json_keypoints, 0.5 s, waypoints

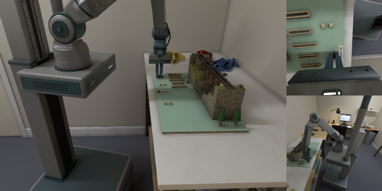R 396 257 26, 0 0 -100, -96 -26 0, 8. Base. Camera 548 -745 440, -21 86 -47, 97 23 0
{"arm": {"points": [396.2, 256.5, 145.8, 409.4, 260.7, 25.8, 382.6, 253.4, 25.8]}, "base": [0.0, 0.0, 0.000]}

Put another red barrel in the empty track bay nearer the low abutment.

{"arm": {"points": [396.0, 256.0, 167.7, 407.9, 259.8, 47.7, 383.7, 253.2, 47.7]}, "base": [0.1, 0.0, 0.000]}
